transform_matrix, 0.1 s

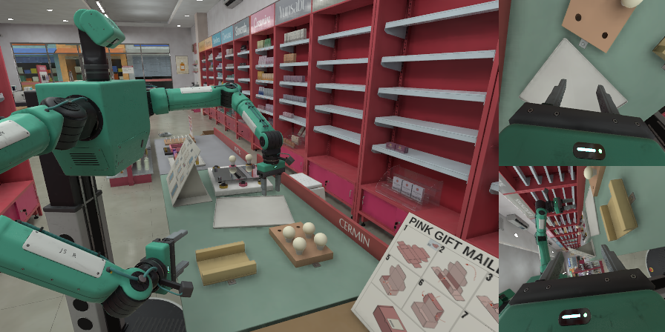R 412 -351 182, 22 96 -16, 0 -16 -99, 74. L 632 132 150, 0 0 -100, -74 -67 0, 60. Base. Camera 646 -1005 618, -8 95 -30, 100 8 -2
right matrix: 0.976 0.004 0.216 0.412 -0.213 -0.163 0.963 -0.351 0.040 -0.987 -0.159 0.182; gripper: 0.074
left matrix: 0.668 -0.744 -0.002 0.632 -0.744 -0.668 0.000 0.132 -0.001 0.001 -1.000 0.150; gripper: 0.060
base: 0.000 0.000 0.000

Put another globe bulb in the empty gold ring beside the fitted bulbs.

right matrix: 0.976 0.005 0.216 0.412 -0.212 -0.163 0.964 -0.351 0.040 -0.987 -0.158 0.182
left matrix: 0.707 -0.708 0.005 0.650 -0.708 -0.707 -0.007 0.082 0.009 0.001 -1.000 0.148
